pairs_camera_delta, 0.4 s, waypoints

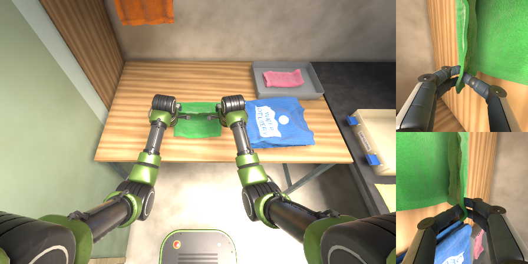R 107 -100 948, -14 -30 94, -12 -94 -32, 0, tips 0 -6 142, 12 7 144, -12 7 145. L -101 -103 948, 15 -30 94, -12 94 32, 0, tips 0 5 142, 12 -8 145, -12 -7 144. Base. Head 0 57. Camera 860, 0 -54 -84

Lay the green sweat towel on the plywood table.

R: position x=-1 y=+54 z=+12 rotation rx=-4.5 ry=+0.3 rz=-1.1 thumb thumb_x=+0 thumb_y=+14 thumb_z=-8 index index_x=+0 index_y=-12 index_z=-6 middle middle_x=+0 middle_y=-13 middle_z=-6 | L: position x=-1 y=+54 z=+11 rotation rx=-4.5 ry=-0.5 rz=+0.8 thumb thumb_x=+0 thumb_y=-14 thumb_z=-7 index index_x=+0 index_y=+13 index_z=-5 middle middle_x=+0 middle_y=+12 middle_z=-5 | base forward=+0 left=+0 turn_left=+0.0
